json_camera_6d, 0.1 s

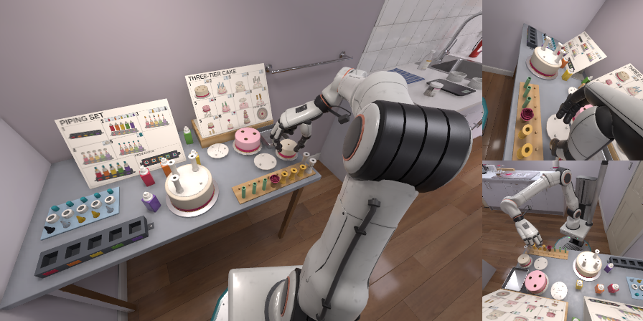R 191 -54 742, 0 70 71, -99 -12 12, 44, tips 21 34 176, 33 100 178, 9 99 178, -14 57 94, -30 56 84. Base. Camera 1460, 0 -70 -72
{"arm": {"position": [0.191, -0.054, 0.742], "rotation": [-0.168, 0.702, -0.692, -0.986, -0.122, 0.116], "gripper": 0.044, "thumb": [0.021, 0.034, 0.176], "index": [0.033, 0.100, 0.178], "middle": [0.009, 0.099, 0.178], "ring": [-0.014, 0.057, 0.094], "little": [-0.030, 0.056, 0.084]}, "base": [0.000, 0.000, 0.000]}

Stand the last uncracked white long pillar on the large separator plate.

{"arm": {"position": [0.242, -0.060, 0.765], "rotation": [-0.135, 0.709, -0.693, -0.991, -0.093, 0.098], "gripper": 0.044, "thumb": [0.021, 0.034, 0.176], "index": [0.033, 0.099, 0.178], "middle": [0.009, 0.099, 0.178], "ring": [-0.014, 0.057, 0.094], "little": [-0.030, 0.056, 0.084]}, "base": [0.000, 0.000, 0.000]}
